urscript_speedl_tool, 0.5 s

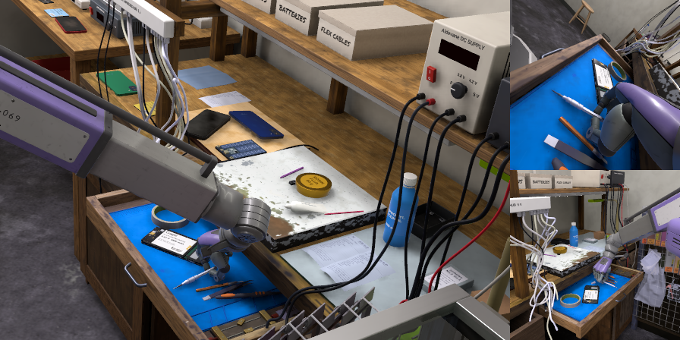R 2 929 1224, 5 100 2, -54 1 84, 0, tips 17 38 103, 19 57 104, 7 33 76, -8 29 68, -17 31 61. Camera 934, 5 48 88, 99 -10 0

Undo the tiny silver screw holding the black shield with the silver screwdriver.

speedl(in_tool([0.000, 0.001, 0.007, -0.01, -0.01, 0.00]), a=5)
rq_move(255)
set_thumb([0.000, -0.005, 0.001])
set_index([0.000, 0.005, 0.001])
set_middle([0.000, -0.001, 0.002])
set_ring([-0.001, 0.002, 0.004])
set_little([-0.002, -0.001, 0.004])
